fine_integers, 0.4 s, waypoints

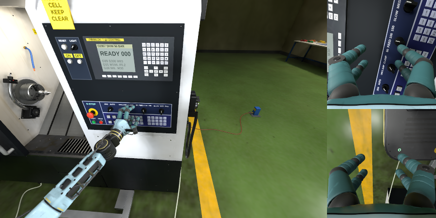R 87 -234 509, 0 0 -100, 0 100 0, 63, tips 19 -40 131, 19 40 131, -19 40 131, -19 -40 131. L 689 161 1126, 95 -31 11, 4 -20 -98, 60, tips 19 38 131, 19 -38 131, -19 -38 131, -19 38 131. Base. Head 0 34. Camera 141 0 1530, 82 0 -57, 0 -100 0
8669,-23389,50860,-3,-31392,2,6319,1857,-3982,13087,1857,3957,13124,-1857,3957,13124,-1857,-3962,13123,68876,16073,112560,-11228,12856,-16288,6040,1904,3844,13113,1857,-3816,13075,-1857,-3817,13112,-1857,3826,13109,0,0,0,-6,6003

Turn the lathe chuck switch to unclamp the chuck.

8688,-23353,50900,-5,-31397,10,6324,1857,-3922,13117,1857,3960,13138,-1857,3961,13138,-1857,-3960,13138,67569,23068,107947,-17413,8047,-17991,6083,1900,3849,13114,1857,-3812,13078,-1857,-3801,13112,-1857,3824,13108,-36,49,-1,143,6130
